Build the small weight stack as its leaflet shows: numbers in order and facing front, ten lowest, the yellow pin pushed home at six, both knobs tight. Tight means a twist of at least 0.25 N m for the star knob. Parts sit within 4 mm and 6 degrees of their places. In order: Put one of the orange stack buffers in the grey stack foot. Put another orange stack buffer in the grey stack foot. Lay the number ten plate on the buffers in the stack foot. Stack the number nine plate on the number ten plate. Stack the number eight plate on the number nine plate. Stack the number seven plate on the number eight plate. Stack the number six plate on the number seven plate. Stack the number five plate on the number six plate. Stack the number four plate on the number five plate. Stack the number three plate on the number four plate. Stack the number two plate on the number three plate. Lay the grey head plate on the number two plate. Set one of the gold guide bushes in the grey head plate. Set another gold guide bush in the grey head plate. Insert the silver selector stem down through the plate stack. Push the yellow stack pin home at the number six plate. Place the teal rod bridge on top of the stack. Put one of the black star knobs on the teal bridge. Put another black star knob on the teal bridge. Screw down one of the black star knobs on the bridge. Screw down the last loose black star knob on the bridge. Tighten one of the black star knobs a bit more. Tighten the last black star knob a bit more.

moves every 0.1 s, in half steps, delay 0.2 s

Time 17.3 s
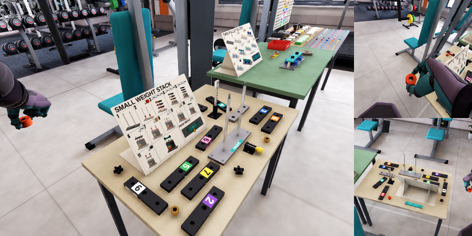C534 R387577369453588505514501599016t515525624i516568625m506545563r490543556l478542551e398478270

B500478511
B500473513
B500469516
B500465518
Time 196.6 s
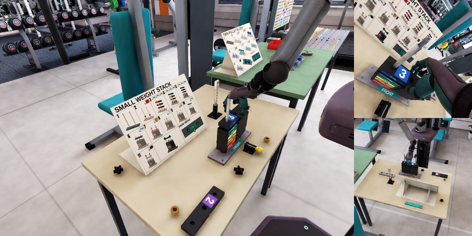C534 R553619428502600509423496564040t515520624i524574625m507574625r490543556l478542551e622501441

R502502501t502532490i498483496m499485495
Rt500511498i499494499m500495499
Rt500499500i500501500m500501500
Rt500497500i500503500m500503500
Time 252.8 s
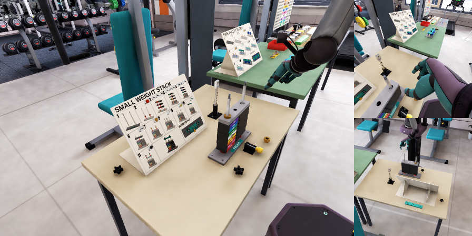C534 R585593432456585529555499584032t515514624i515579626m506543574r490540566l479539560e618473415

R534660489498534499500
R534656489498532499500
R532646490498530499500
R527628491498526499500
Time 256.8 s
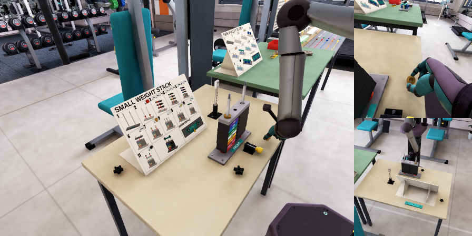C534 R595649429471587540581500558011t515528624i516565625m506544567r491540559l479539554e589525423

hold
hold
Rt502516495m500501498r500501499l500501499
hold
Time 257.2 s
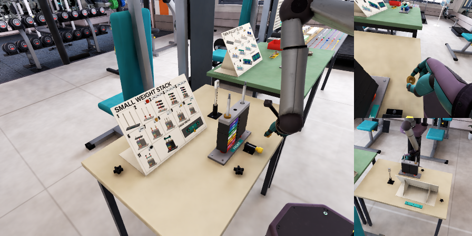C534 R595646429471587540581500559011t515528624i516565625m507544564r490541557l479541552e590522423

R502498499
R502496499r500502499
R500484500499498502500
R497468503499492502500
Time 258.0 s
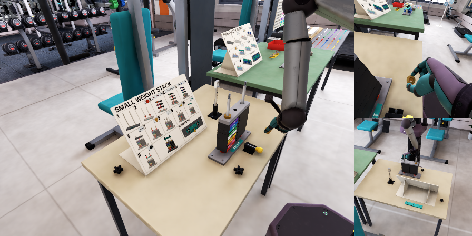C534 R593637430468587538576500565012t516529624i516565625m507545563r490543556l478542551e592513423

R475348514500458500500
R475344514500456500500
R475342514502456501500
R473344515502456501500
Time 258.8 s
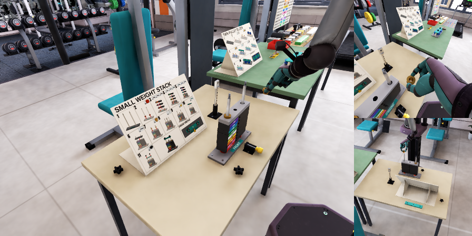C534 R582587434454587518536500593011t516529624i516565625m507545562r490543556l478542551e631464410

R418452533501462504500
R424478532500470506500
R445496524500480506500
R469504514501488504500
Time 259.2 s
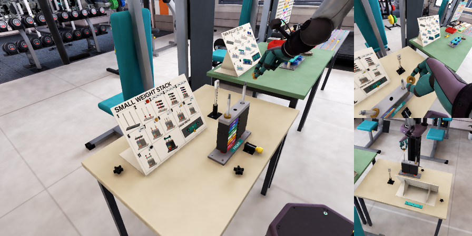C534 R569577439449586507514501599012t516529624i516565625m507545562r490543556l478542551e640459407

hold
hold
hold
R502498499499500502500
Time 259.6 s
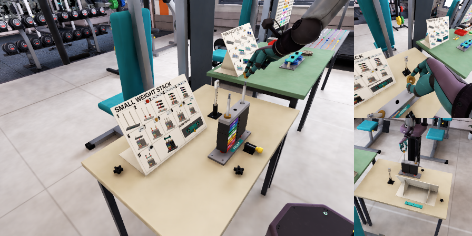C534 R565578441447585504509501600011t516529624i516565625m507545562r490543556l478542551e638460409

hold
hold
hold
R502500501501502498500
R502502501502502494500
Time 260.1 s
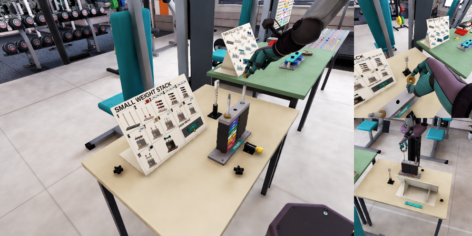C534 R564578440447585504509501600011t516529624i516565625m507545562r490543556l478542551e638461409

R500504500505502491500
R498506499506504487500
R499512498505504489500
R501516498503502490500
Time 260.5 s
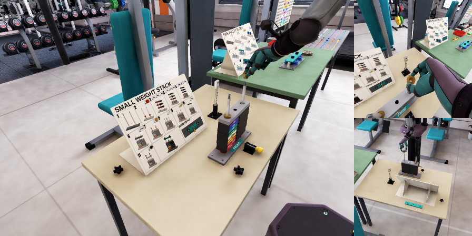C534 R564579441451587506510499599011t516529624i516565625m507545562r490543556l478542551e636461409

R502522499
R504526501
R504530499
R504534499
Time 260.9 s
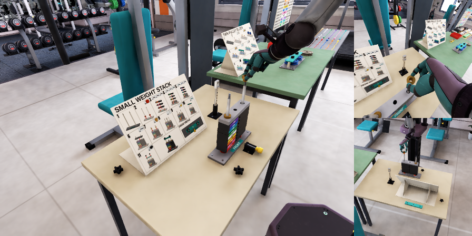C534 R564582441455589508511497599012t516529624i516565625m507545562r490543556l478542551e632463411

R504544499
R504558499
R504574501
R504580501
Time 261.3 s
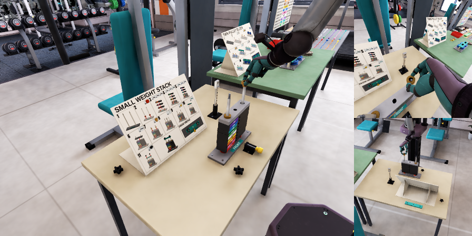C534 R564590440455589507511497599012t517528624i516565625m507545562r490543556l478542551e627468415

R504578501
R504564501e456556537
R504546501e469544529
R504532501e477532521
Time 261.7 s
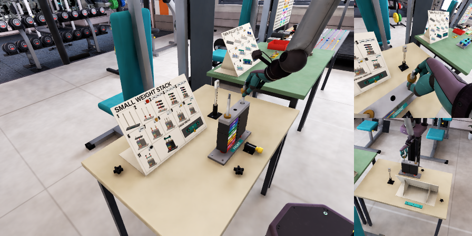C534 R564603440455589507511497599005t516532623i516560624m507545562r490543556l478542551e617478422

R504524501e482524512
R504520501t501513496i501491497e485520508
R504516501e490516507
R504510501e493512504
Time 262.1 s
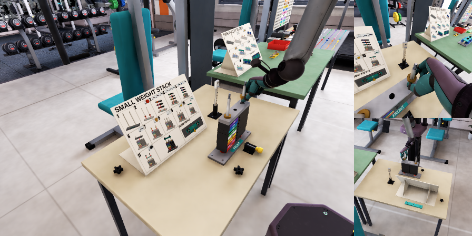C534 R564608440455589508511497599005t516532623i516560624m507545562r490543556l478542551e614482425

Re497506503
Rt500510497i501493498
R502500501t500503499i500498499
Rt500499500i500501500
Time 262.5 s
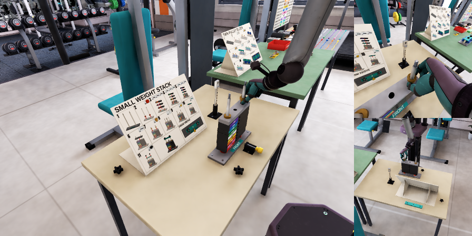C534 R564609440455589508511497599005t517532623i516560624m507545562r490543556l478542551e613484425

Rt500497500i500503500
Rt500495500i500505500
Rt499490501i500510501m500499505r500498504l500499504
Rt498488501i499509501m500499506r500499504l500499503
Rt497488501i499507501m500500506r500498507l501498506
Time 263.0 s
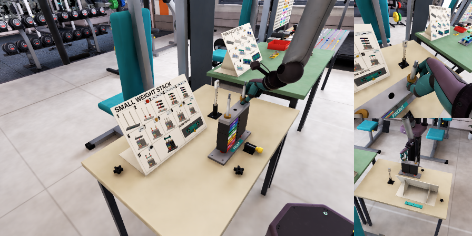C534 R564609441455589508511497599011t517529623i516564624m507545562r490543556l478542551e613484425

Rt497490501m500500506l500499503
Rt497492501m500500506r500500504l500500503
Rt497493501r500500502l500500502
Rr500500502l501499502
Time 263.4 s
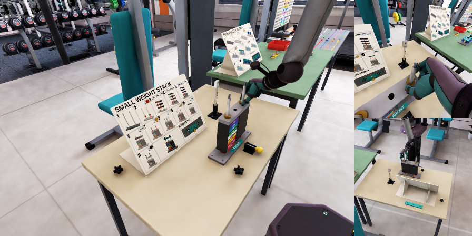C534 R564609441455589508511497599023t516520624i515572625m507544571r490541563l478540557e613484425

R503502497t496495501l501499502
Rt496496501r500500502
Rt496497501
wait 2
R505496497t495497500
R507486496
R509474496t495498499
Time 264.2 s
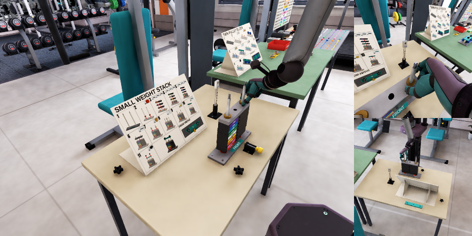C534 R564609441454589507511497599024t516519625i515573625m507544574r490541566l479539560e614483425

R511464497t499501499
R513464499t503503500
R511470499t503503500
R506482500t503503500
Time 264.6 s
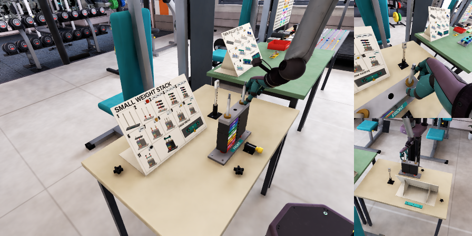C534 R565605440455589508511497599026t512517624i515573625m507544574r490541566l479539560e617479423

hold
hold
hold
Rt500499500i500502501m500500501
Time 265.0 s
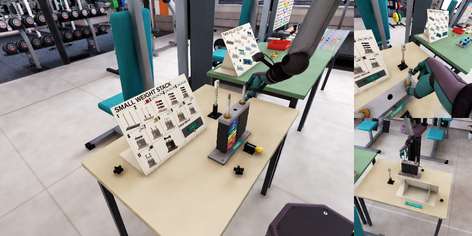C534 R566602440455589508511497599023t515520624i515573625m507544574r490541566l479539560e618477422

Rt500492501i501510502m499501510
Rt500481502i503520502m498512533
Rt500473499i506527499m497543548
Rt500475497i506521497m498557539
Ri506513497m502550518
Rm503526502
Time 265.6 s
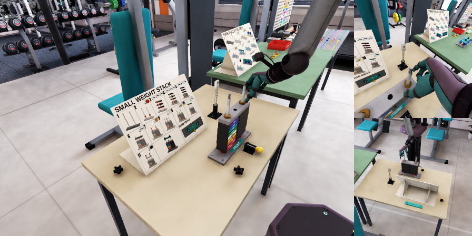C534 R566602440455589508511497599056t515503626i518593627m505555607r490541566l479539560e618477422

Rm502510500
hold
R502496499t500510501i500492501m500493500
R502486501501496498500t500517501i500484501m500488499
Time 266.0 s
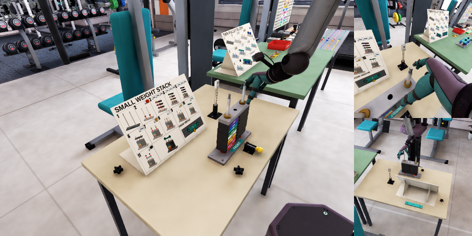C534 R566602440455589508511497599096t515488623i524606624m506606626r490541566l479539560e618477422

R502470501499492496500i500485501m500489500
R502440501500482492500t500513500i500488500m500488500
R501414502499474487500t500514500i500488500m500488500
R496394513501464482500t500515500i500488500m500488500
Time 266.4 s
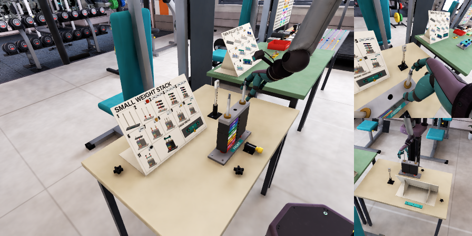C534 R566598440456590506507497600071t515505624i524589625m506593625r490541566l479539560e622473420

R490392526502458480500t500512500i500488500m500488500
R477408552504454478500t500503500i500495500m500488500
R465434577506452479500t500502500i500495500m500495500
R454468601508452479500t500502500m500496500
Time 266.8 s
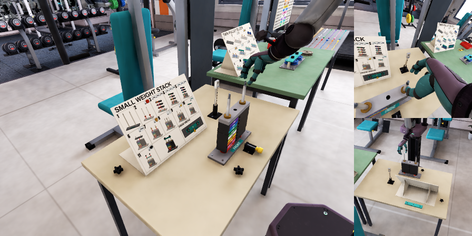C534 R565581444467594498484497599042t515519624i524575625m506577625r490541566l479539560e637461409

R450496617510452480500t500499500i500499500m501500500e482530557
R448522623510452480500t500503500i500498500m500496500r500500499e469550581
R449542621512452480500t500499500i500499500m500499500r500499500e466566598
R450560617514452481500t501507499i500496499m500497499r500500499l500500499
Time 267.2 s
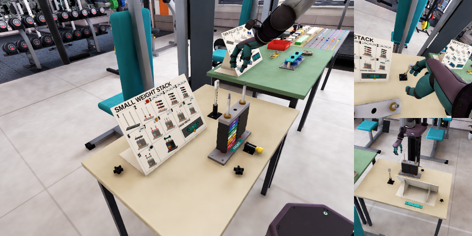C534 R556579462480598495457496590039t515519624i524573625m507573625r490541566l479539560e635464416

R454570612515454484500t500501500i500501500m500501500r500500501l500501500
R458572602515458485500i500501500l500500501
R464566590514462487500m500501501l500500501
R473552567511472491500
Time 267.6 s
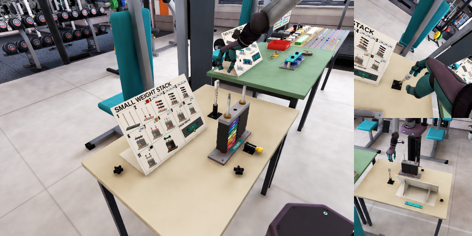C534 R548590481492600498434496575035t515522624i524572625m506572625r490540566l479539559e632479436

R483536545510480495500r500500499
R491520523
hold
hold
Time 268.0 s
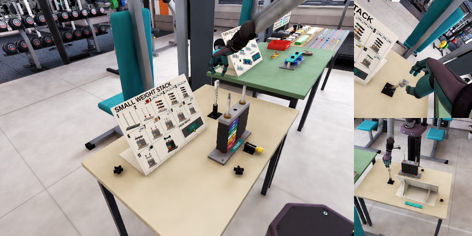C534 R544597491496600503424495565036t515522624i524572625m506573626r490540566l479539560e633490447

hold
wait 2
R502498499
hold
hold
